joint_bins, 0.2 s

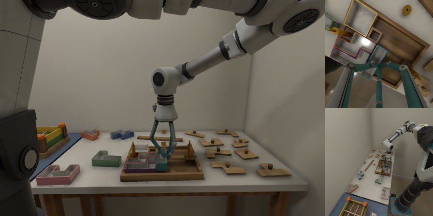R joints 66 90 -98 126 -111 65 -41, 263 -364 60, -1 -1 -100, -14 -99 1, 0, tips 0 -7 198, 3 3 199, -3 3 198. Torso joints 503. Base. Camera -281 -266 382, 96 -15 -24, -16 -99 -1

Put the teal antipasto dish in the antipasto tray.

126 126 127 126 126 126 129 71 128 128 128 128 128 128 128 128 128 128 128 128 128
